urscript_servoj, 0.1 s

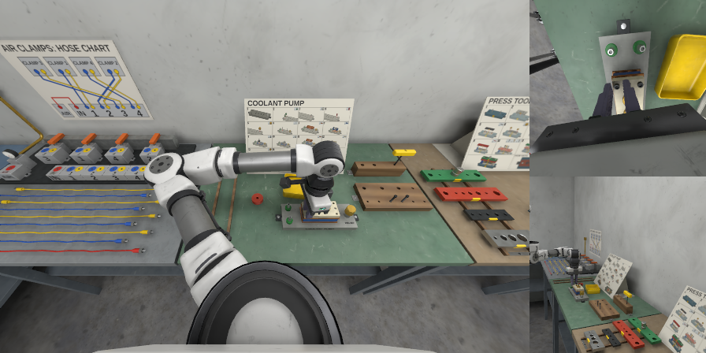R joints -43 88 82 137 85 97 168, 536 -137 81, 0 0 -100, 99 14 0, 19. Torso joints 636. Base. Head 0 49. Camera 248 0 575, 66 0 -75, 0 -100 0
servoj([-0.7537, 1.5372, 1.4323, 2.3915, 1.4869, 1.6932, 2.9354])
rq_move(210)
set_torso([0.636])
set_base([0.000, 0.000, 0.0000])
set_head([0.0007, 0.8496])

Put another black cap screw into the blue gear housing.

servoj([-0.7531, 1.5408, 1.4256, 2.3913, 1.4799, 1.6951, 2.9322])
